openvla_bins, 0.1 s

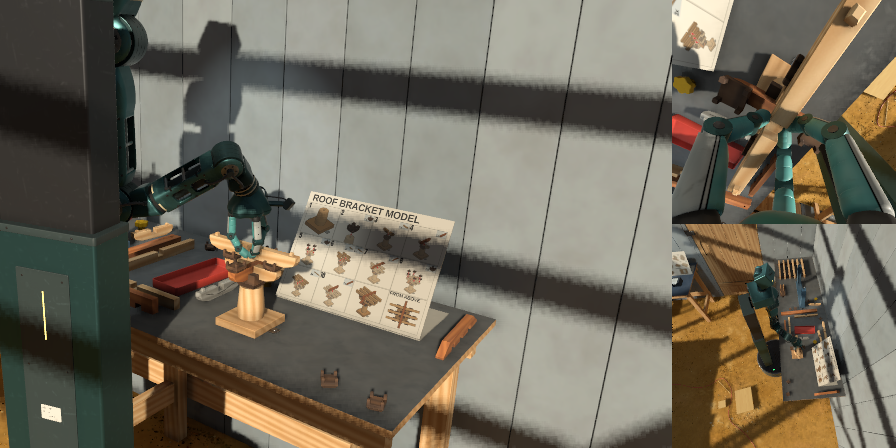R -201 65 1503, -3 95 31, -51 26 -82, 14, tips 0 -27 153, 9 5 149, -7 4 152. Base. Camera 696, 7 -96 -29

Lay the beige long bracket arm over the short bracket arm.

128 128 128 128 128 128 0 128 128 128 128 128 128 128 128 128 128 128 128
